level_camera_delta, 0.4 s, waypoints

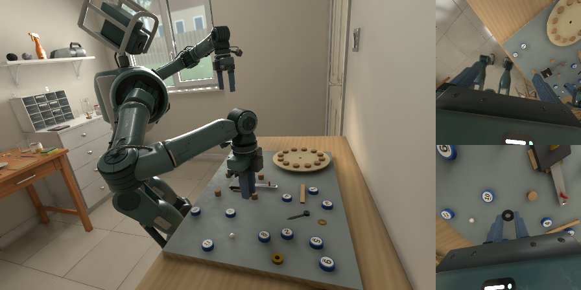R 40 368 566, 0 100 -1, 61 1 79, 24. L 21 128 1013, 0 100 0, 36 0 -93, 110. Base. Camera 453, -5 36 93, 99 13 0

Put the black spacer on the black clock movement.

R485484639500523500477 L500500500 B500500500
